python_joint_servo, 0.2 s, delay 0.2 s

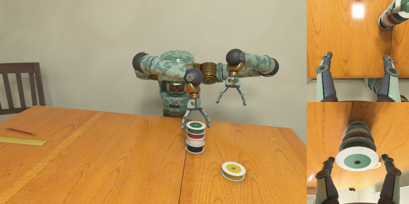R joints 123 -6 -108 66 102 -68 -40, 500 128 851, 31 12 -94, -36 93 0, 83, tips 0 -47 97, 0 46 97. L joints 146 76 -110 126 97 -89 136, 379 253 908, 35 -1 -94, -5 -100 -1, 83, tips 0 50 96, 0 -50 97. Torso joints 188. Camera 1208 133 1197, -92 -21 -34, -22 98 0
right.servo_j([2.140, -0.103, -1.876, 1.154, 1.786, -1.188, -0.707])
right.gripper.move(0.083)
right.move_thumb(0.000, -0.047, 0.097)
right.move_index(0.000, 0.046, 0.097)
left.servo_j([2.540, 1.321, -1.918, 2.192, 1.690, -1.550, 2.371])
left.gripper.move(0.083)
left.move_thumb(0.000, 0.050, 0.096)
left.move_index(0.000, -0.050, 0.097)
torso.move(0.188)

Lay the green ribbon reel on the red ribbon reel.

right.servo_j([2.174, -0.095, -1.843, 1.151, 1.805, -1.231, -0.718])
right.move_thumb(0.000, -0.049, 0.097)
right.move_index(0.000, 0.049, 0.097)
left.move_index(0.000, -0.049, 0.097)
